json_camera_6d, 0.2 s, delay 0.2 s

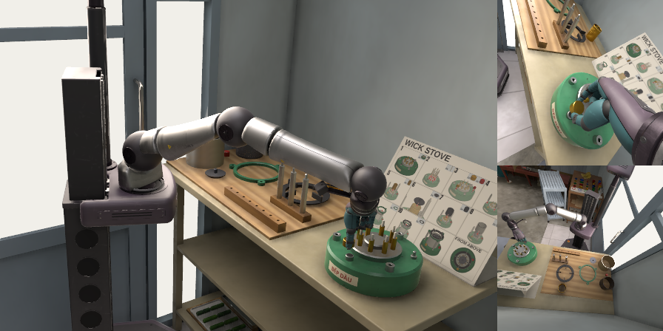R 253 188 1350, -7 92 38, 19 -36 91, 13, tips 16 27 124, 16 65 125, 6 45 63, -10 43 56, -22 42 51. Base. Camera 776, 6 -93 -37
{"arm": {"position": [0.253, 0.188, 1.350], "rotation": [-0.979, -0.134, 0.151, 0.190, -0.359, 0.914], "gripper": 0.013, "thumb": [0.016, 0.027, 0.124], "index": [0.016, 0.065, 0.125], "middle": [0.006, 0.045, 0.063], "ring": [-0.010, 0.043, 0.056], "little": [-0.022, 0.042, 0.051]}, "base": [0.000, 0.000, 0.000]}

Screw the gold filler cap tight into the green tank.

{"arm": {"position": [0.259, 0.204, 1.345], "rotation": [-0.976, -0.137, 0.169, 0.207, -0.351, 0.913], "gripper": 0.000, "thumb": [0.016, 0.042, 0.120], "index": [0.017, 0.051, 0.120], "middle": [0.007, 0.045, 0.062], "ring": [-0.010, 0.043, 0.055], "little": [-0.022, 0.042, 0.051]}, "base": [0.000, 0.000, 0.000]}
